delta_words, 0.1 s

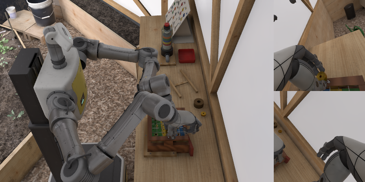R 114 926 731, 0 100 0, 95 0 32, 66, tips 12 10 134, 25 92 135, 7 92 135, -11 43 71. L 71 1095 880, 0 100 0, -41 0 91, 20, tips 16 -32 134, 26 -68 135, 7 -69 135, -11 -46 60. Base. Camera 1268, -5 69 73, 100 7 0

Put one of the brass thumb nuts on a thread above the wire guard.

R right 0 tipaway 0 open 1t500500500m500500500r500500500 L down 8 away 1 close 15t497491498i500503499m500506498r500500500 B500500500
